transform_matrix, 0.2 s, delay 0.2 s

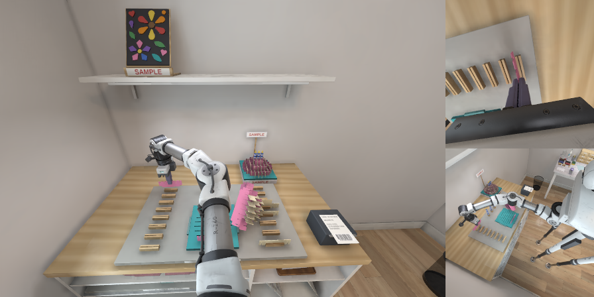R 861 249 92, -1 -4 -100, 100 -1 -1, 0. Base. Camera 261 -3 620, 87 -3 -49, -4 -100 0
matrix: 0.007 1.000 -0.008 0.861 0.999 -0.007 -0.039 0.249 -0.039 -0.008 -0.999 0.092; gripper: 0.000
base: 0.000 0.000 0.000

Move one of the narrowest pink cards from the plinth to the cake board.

matrix: 0.007 1.000 0.000 0.867 0.999 -0.007 -0.038 0.256 -0.038 0.000 -0.999 0.075
